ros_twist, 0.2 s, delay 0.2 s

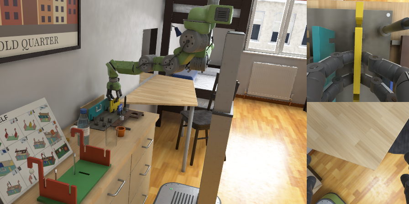R 161 -723 251, 34 -28 -90, -71 -71 -5, 126, tips 18 -74 147, 18 74 147, -18 74 147, -18 -74 147. L 611 -69 87, 0 -21 -98, -100 0 0, 2, tips 18 8 146, 18 -9 146, -18 -10 146, -18 8 146. Base. Camera -92 1557 686, 24 -92 -32, -96 -28 9

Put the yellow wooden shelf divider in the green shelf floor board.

right_twist: {linear: {x: 0.000, y: 0.000, z: 0.000}, angular: {x: 0.00, y: 0.00, z: 0.00}}
right_gripper: {position: 0.126}
right_thumb: {thumb_x: 0.000, thumb_y: 0.000, thumb_z: 0.000}
right_index: {index_x: 0.000, index_y: 0.000, index_z: 0.000}
right_middle: {middle_x: 0.000, middle_y: 0.000, middle_z: 0.000}
right_ring: {ring_x: 0.000, ring_y: 0.000, ring_z: 0.000}
left_twist: {linear: {x: -0.002, y: 0.002, z: 0.064}, angular: {x: 0.00, y: 0.00, z: 0.00}}
left_gripper: {position: 0.000}
left_thumb: {thumb_x: 0.000, thumb_y: 0.000, thumb_z: 0.000}
left_index: {index_x: 0.000, index_y: 0.000, index_z: 0.000}
left_middle: {middle_x: 0.000, middle_y: 0.000, middle_z: 0.000}
left_ring: {ring_x: 0.000, ring_y: 0.000, ring_z: 0.000}
cmd_vel: {linear: {x: 0.000, y: 0.000}, angular: {z: 0.00}}
